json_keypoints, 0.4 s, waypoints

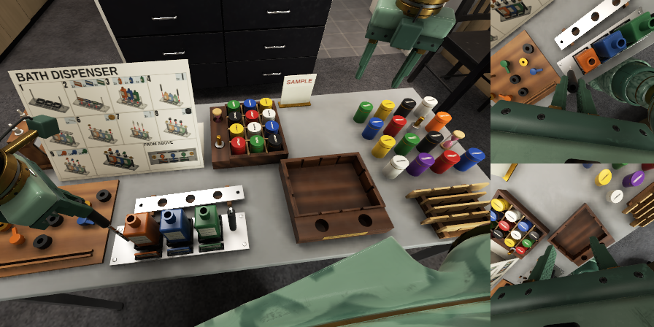R 415 -424 310, 1 1 -100, -71 -71 -1, 59. L 405 179 214, 11 -18 -98, -87 -49 -1, 16. Base. Head -22 55. Camera 143 -27 586, 53 -21 -82, -38 -93 0
{"right": {"points": [414.4, -424.2, 430.2, 443.5, -395.7, 310.6, 387.5, -451.4, 309.8]}, "left": {"points": [392.2, 200.5, 331.8, 389.2, 170.5, 214.2, 420.8, 188.2, 214.5]}, "base": [0.0, 0.0, 0.000], "head": [-0.386, 0.966]}

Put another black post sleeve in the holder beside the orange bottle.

{"right": {"points": [414.5, -424.4, 430.0, 443.5, -395.9, 310.4, 387.5, -451.6, 309.6]}, "left": {"points": [392.4, 201.6, 270.5, 392.5, 172.8, 153.1, 416.8, 186.5, 153.1]}, "base": [0.1, -0.1, 0.000]}
